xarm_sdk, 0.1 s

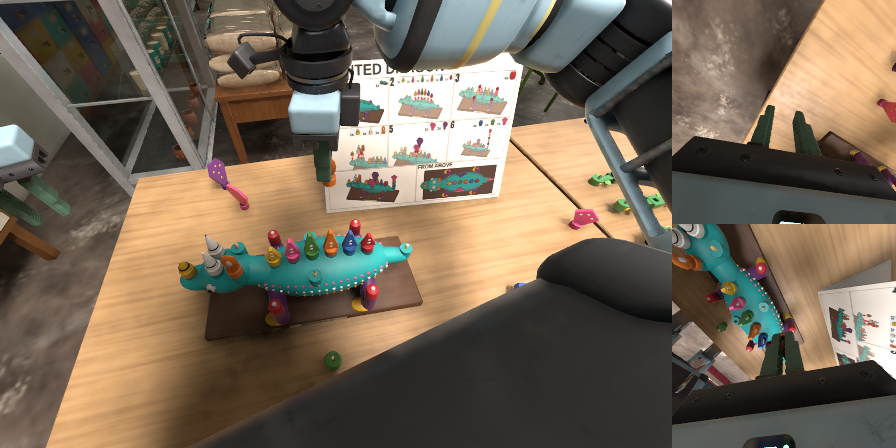R 468 -125 224, -1 -2 -100, 90 -44 0, 6. L 611 280 163, 0 -1 -100, 12 -99 1, 27. Base. Camera 198 -29 473, 56 -24 -80, -39 -92 0
right.set_servo_cartesian([468.0, -125.4, 224.2, -179.9, 1.0, 63.6])
right.set_gripper_position(44)
left.set_servo_cartesian([610.8, 279.6, 163.0, 179.4, -0.1, 7.1])
left.set_gripper_position(208)
base.move(0.0, 0.0, 0.0)

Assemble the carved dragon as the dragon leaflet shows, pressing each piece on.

right.set_servo_cartesian([464.4, -62.6, 215.2, -180.0, 0.4, 69.1])
right.set_gripper_position(0)
left.set_servo_cartesian([611.0, 279.8, 162.7, 179.4, -0.1, 7.1])
base.move(-0.1, 0.2, 0.0)
